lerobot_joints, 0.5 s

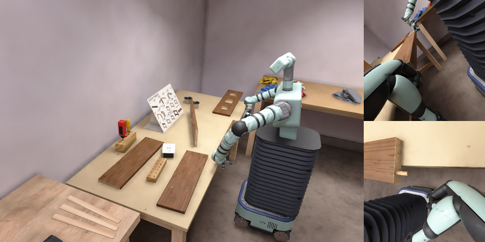R joints 7 70 -27 86 142 -87 53, 292 -351 733, -57 80 -21, 46 10 -88, 36, tips 13 -14 102, 17 35 54, 4 34 54. L joints 71 69 -122 89 0 47 28, 353 281 681, -11 -27 -96, -13 96 -25, 36, tips 13 14 102, 17 -36 53, 5 -34 53. Torso joints 208. Base. Camera 117 1752 1787, 32 -82 -47, -92 -38 4
{"right_j1.pos": 7.0, "right_j2.pos": 70.2, "right_j3.pos": -27.5, "right_j4.pos": 86.5, "right_j5.pos": 142.5, "right_j6.pos": -86.9, "right_j7.pos": 53.5, "right_grip.pos": 44, "right_thumb_x.pos": 13.4, "right_thumb_y.pos": -14.0, "right_thumb_z.pos": 101.9, "right_index_x.pos": 16.8, "right_index_y.pos": 34.9, "right_index_z.pos": 53.5, "right_middle_x.pos": 4.3, "right_middle_y.pos": 33.9, "right_middle_z.pos": 53.5, "left_j1.pos": 70.7, "left_j2.pos": 69.4, "left_j3.pos": -122.3, "left_j4.pos": 88.7, "left_j5.pos": 0.4, "left_j6.pos": 47.0, "left_j7.pos": 27.7, "left_grip.pos": 45, "left_thumb_x.pos": 13.1, "left_thumb_y.pos": 14.1, "left_thumb_z.pos": 101.9, "left_index_x.pos": 17.4, "left_index_y.pos": -35.6, "left_index_z.pos": 52.9, "left_middle_x.pos": 4.5, "left_middle_y.pos": -34.1, "left_middle_z.pos": 53.2, "t1.pos": 208.3, "forward.pos": 0.0, "left.pos": 0.0, "turn_left.pos": 0.0}

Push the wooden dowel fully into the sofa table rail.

{"right_j1.pos": 5.7, "right_j2.pos": 66.3, "right_j3.pos": -22.8, "right_j4.pos": 85.6, "right_j5.pos": 140.2, "right_j6.pos": -90.1, "right_j7.pos": 34.5, "right_grip.pos": 44, "right_thumb_x.pos": 13.4, "right_thumb_y.pos": -14.1, "right_thumb_z.pos": 102.5, "right_index_x.pos": 16.8, "right_index_y.pos": 35.0, "right_index_z.pos": 53.4, "right_middle_x.pos": 4.3, "right_middle_y.pos": 33.6, "right_middle_z.pos": 54.2, "left_j1.pos": 70.8, "left_j2.pos": 69.4, "left_j3.pos": -122.3, "left_j4.pos": 88.8, "left_j5.pos": 0.4, "left_j6.pos": 46.9, "left_j7.pos": 27.7, "left_grip.pos": 45, "left_thumb_x.pos": 13.0, "left_thumb_y.pos": 13.7, "left_thumb_z.pos": 102.3, "left_index_x.pos": 17.3, "left_index_y.pos": -35.6, "left_index_z.pos": 53.5, "left_middle_x.pos": 4.6, "left_middle_y.pos": -34.1, "left_middle_z.pos": 53.3, "t1.pos": 208.3, "forward.pos": 0.0, "left.pos": 0.0, "turn_left.pos": 0.0}
